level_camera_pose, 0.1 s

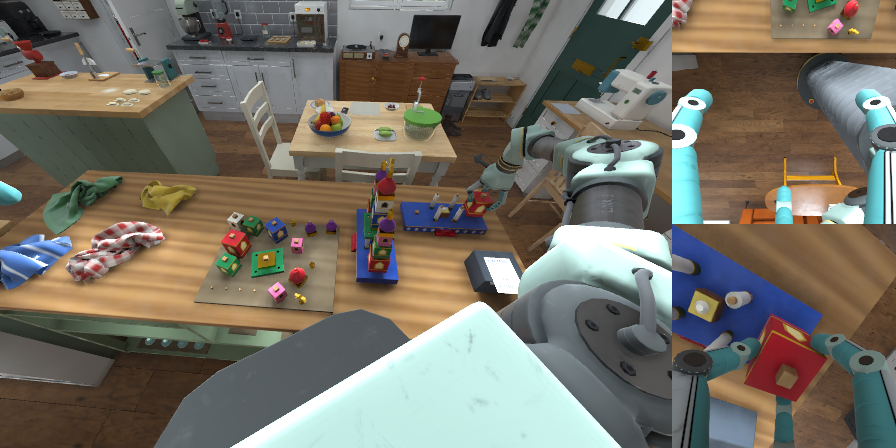R 516 549 583, 5 99 13, 100 -4 -7, 59, tips 0 -34 146, 34 19 150, -34 19 150. L -385 138 120, 0 100 0, 90 0 44, 142, tips 0 82 147, 71 -41 147, -71 -41 147. Base. Head -26 49. Camera 670, 0 76 65, 100 0 0
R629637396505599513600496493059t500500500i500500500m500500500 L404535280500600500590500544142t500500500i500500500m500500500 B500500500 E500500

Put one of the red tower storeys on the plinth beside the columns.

R629638396504599513600496493044t500505498i488495498m513495498 E501500
